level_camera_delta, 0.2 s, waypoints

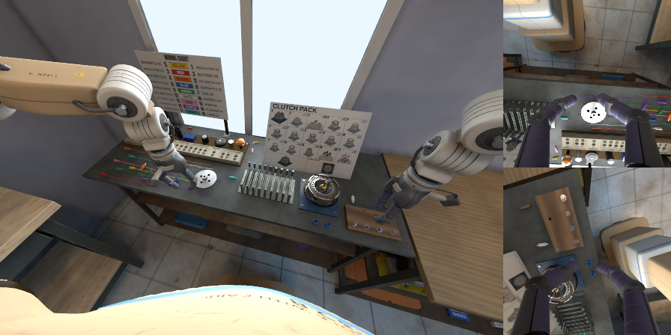R 366 450 218, 0 100 0, -51 0 -86, 27, tips 0 -22 146, 0 22 146. L -222 446 303, 0 100 0, -99 0 13, 31, tips 0 24 146, 0 -24 146. Base. Head 8 49. Camera 1442, 0 76 65, 100 0 0

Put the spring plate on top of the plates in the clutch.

R499499500500500500501t500501500i500500500 L499500500500500500500t500499500 B509560520 E499500
